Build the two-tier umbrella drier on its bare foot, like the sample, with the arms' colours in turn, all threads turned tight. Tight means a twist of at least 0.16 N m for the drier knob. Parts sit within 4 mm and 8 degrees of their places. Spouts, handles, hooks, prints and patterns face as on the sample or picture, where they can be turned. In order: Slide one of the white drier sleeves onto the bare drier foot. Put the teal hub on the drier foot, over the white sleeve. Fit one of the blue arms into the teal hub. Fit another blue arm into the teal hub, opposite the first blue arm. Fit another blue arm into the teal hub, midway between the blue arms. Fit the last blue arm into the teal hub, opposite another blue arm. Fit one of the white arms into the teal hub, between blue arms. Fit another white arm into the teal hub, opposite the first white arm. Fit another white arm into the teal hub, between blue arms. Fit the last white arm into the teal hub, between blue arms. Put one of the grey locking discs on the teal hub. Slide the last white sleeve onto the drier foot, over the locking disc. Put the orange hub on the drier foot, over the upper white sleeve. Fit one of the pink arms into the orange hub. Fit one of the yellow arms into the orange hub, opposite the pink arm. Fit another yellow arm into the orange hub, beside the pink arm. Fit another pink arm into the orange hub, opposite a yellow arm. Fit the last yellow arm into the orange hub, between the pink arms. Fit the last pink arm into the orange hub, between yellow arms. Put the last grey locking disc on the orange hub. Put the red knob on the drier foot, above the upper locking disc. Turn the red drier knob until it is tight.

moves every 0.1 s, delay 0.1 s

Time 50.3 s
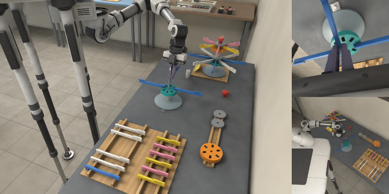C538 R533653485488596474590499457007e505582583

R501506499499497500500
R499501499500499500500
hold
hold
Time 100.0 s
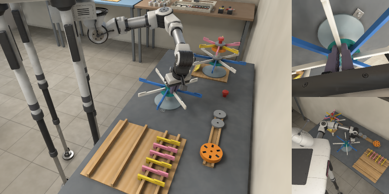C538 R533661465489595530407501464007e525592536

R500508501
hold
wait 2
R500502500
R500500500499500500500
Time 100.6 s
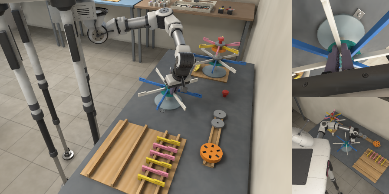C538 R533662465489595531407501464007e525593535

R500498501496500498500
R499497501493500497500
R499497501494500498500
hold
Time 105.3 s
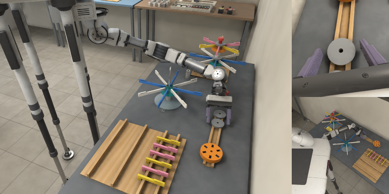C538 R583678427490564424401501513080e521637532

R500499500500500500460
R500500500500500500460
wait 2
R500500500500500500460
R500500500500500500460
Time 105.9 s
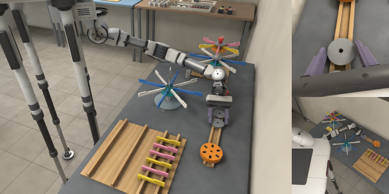C538 R584678427491564424401501513056e521637532

R500500500500500500490
R500500500500500500490
R500500500500500500490
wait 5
R500492500
R499482501
R495466503500499500500
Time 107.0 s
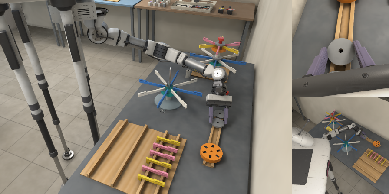C538 R583676427491564424401501513055e521637532

R489456506500498500500
R481452513500497500500
R474455519500497500500
R469460525500497500500
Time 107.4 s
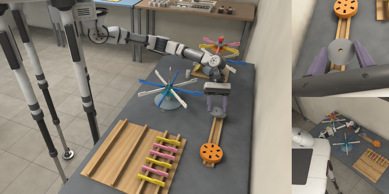C538 R578659431493564424400501510055e522631541

R467463529500498501500
R466466531500498501500
R466467532500498501500
R464468532499498500500e484495540
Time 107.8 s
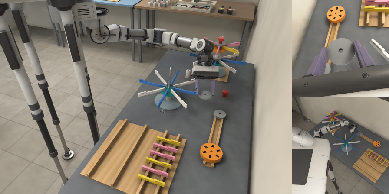C538 R565645442496564424400501506055e519626559

R464468532499498500500
R463469532500498500500
R463470532500498501500
R462472530
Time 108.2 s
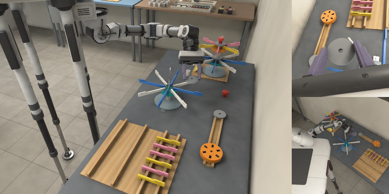C538 R550633455499564423400502503055e512623575

R463476528500499501500
R470485522500499500500
R479493516
R490498508
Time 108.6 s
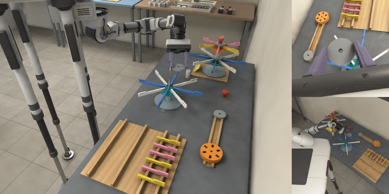C538 R536625465500564423400501500055e504620588

hold
R500500500
hold
hold
R498501503
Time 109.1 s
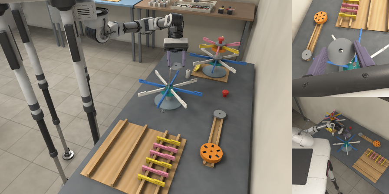C538 R535624467500564423400501501055e503620590

R495502507
R490503512
R487504515
R488504514
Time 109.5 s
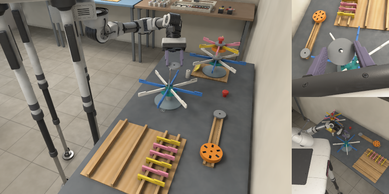C538 R532625470500564423400501501055e500621592

R491503510
R496503505
R499503502
R500505501
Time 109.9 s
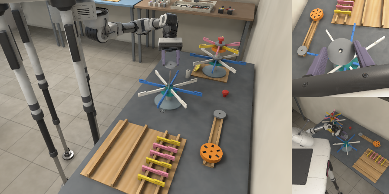C538 R529627474500564423400501501055e496623596

R500506500
R500507500
R500507500
R500505500
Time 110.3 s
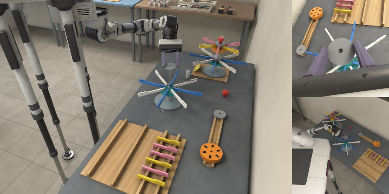C538 R529629474500564423400501501055e495625596

hold
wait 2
R500506500
R500513500
R500525500
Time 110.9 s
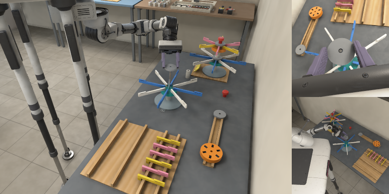C538 R529631474500564423400501501055e495626596

R500534500
R500539500
R500539500
R500536500
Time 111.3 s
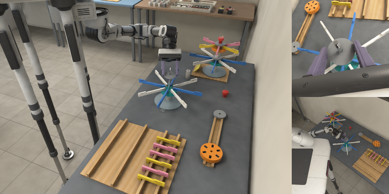C538 R530643474500564423400501501055e492633597

R500530501
R500521501
R500513500
R500506500
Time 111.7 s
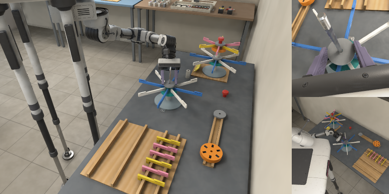C538 R530655474500564423400501501055e488639597

R500502500
hold
hold
R500500500500500500525
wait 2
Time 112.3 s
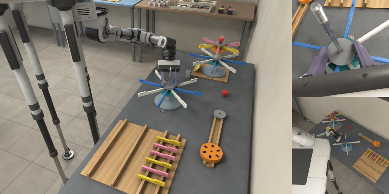C538 R530657474500564423400501501055e488640597

hold
hold
hold
R500496503
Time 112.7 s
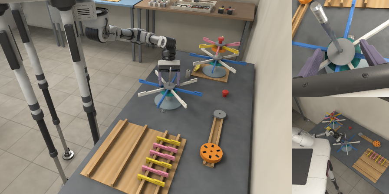C538 R530657474500564423400501501080e488640597

R500491509
R504486519503495500500
R510484531509486501500
R517486542514479502500e489462522
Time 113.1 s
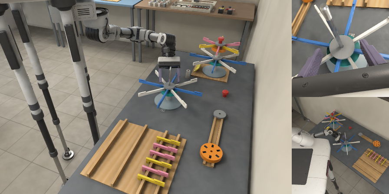C538 R531653479503566425400501496080e486638599

R521491551516475503500e487460520
R523497557516475504468e484465518
R521501560515475505500e482467516
R519504561514476506500
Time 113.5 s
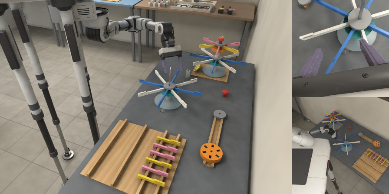C538 R539650500522581445407501464080e481623607

R518507562513476508500
R521510559513476509500
R528514553513475510500
R535517541512476511500
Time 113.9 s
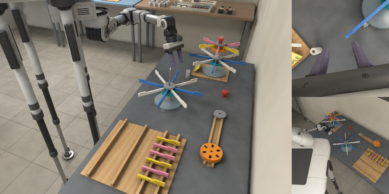C538 R547653524527591469424500435048e474612612

R541518529510477511500
R538516518507482509500
R529512509505488506500
R517507503502493503500
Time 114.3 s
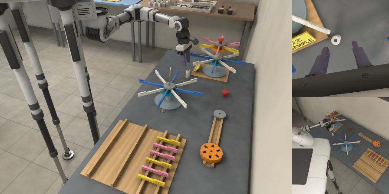C538 R562660535520597487446500416048e485605606

R507503500501497501500
hold
hold
R500507500
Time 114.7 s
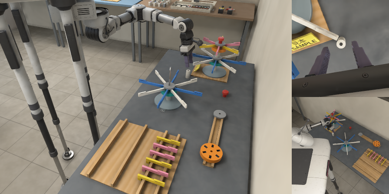C538 R565661535519598490450501414048e489605604

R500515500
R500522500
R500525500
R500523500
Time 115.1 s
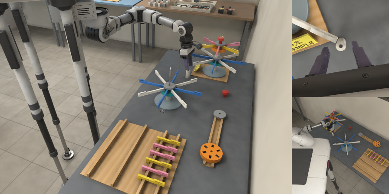C538 R565667535519598490449501414048e489607604

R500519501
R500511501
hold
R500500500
